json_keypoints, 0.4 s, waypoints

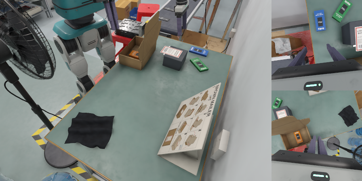R 373 -14 990, 30 -4 -95, -12 -99 0, 9. L 454 473 821, 21 6 -98, 31 -95 1, 90. Base. Camera 990 -460 1390, -48 45 -75, 69 73 0
{"right": {"points": [336.5, -9.3, 1104.3, 374.5, 1.0, 990.0, 370.9, -28.3, 990.0]}, "left": {"points": [428.8, 465.5, 938.3, 470.9, 420.6, 821.5, 436.9, 525.3, 820.9]}, "base": [0.0, 0.0, 0.000]}

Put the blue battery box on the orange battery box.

{"right": {"points": [336.9, -9.3, 1104.1, 374.8, 1.1, 989.8, 371.1, -28.4, 989.7]}, "left": {"points": [582.2, 472.1, 904.4, 618.9, 425.8, 786.4, 585.8, 530.8, 786.2]}}
